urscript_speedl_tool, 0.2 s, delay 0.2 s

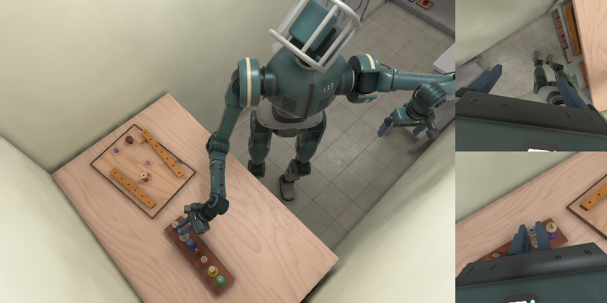R -196 1279 305, -72 63 -28, -36 0 93, 19. L 564 967 557, 0 100 0, -100 0 -3, 110. Base. Camera 1421, -1 89 45, 100 1 0

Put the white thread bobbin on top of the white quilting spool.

speedl(in_tool([-0.027, 0.000, 0.019, 0.00, 0.00, 0.00]), a=5) # right
rq_move(218) # right
speedl(in_tool([0.000, 0.000, 0.000, 0.00, 0.00, 0.00]), a=5) # left
rq_move(0) # left
set_base([0.000, 0.000, 0.00])
